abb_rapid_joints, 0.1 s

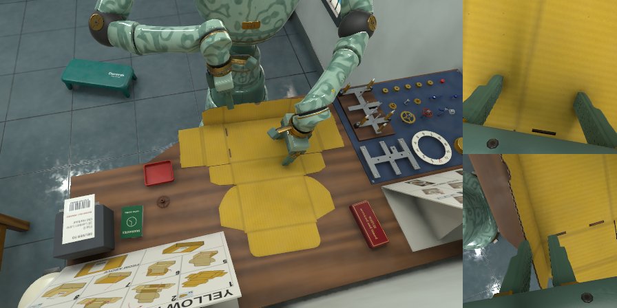R joints 47 36 -69 119 79 -103 14, 375 -94 103, 19 19 -96, 98 0 19, 21. L joints 52 9 -60 60 80 -95 -20, 512 62 16, 0 -16 -99, -100 -2 0, 84. Torso joints 430. Base. Camera 867 -164 757, -43 7 -90, 12 99 2
T_ROB_R: MoveAbsJ [47.2,36.0,-69.1,119.5,78.9,-103.1,14.2], vmax, fine, tool0;
T_ROB_R: g_MoveTo 20.7;
T_ROB_L: MoveAbsJ [52.0,9.2,-60.0,59.6,80.4,-94.7,-20.4], vmax, fine, tool0;
T_ROB_L: g_MoveTo 84.4;
Set_torso [430.5];
Set_base [0.0,0.0,0.0];

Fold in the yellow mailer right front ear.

T_ROB_R: MoveAbsJ [44.3,43.1,-70.0,128.3,76.4,-103.6,17.4], vmax, fine, tool0;
T_ROB_R: g_MoveTo 18.8;
T_ROB_L: MoveAbsJ [51.5,8.7,-60.2,57.8,79.8,-93.2,-22.8], vmax, fine, tool0;
T_ROB_L: g_MoveTo 84.9;
Set_base [0.0,0.2,0.0];
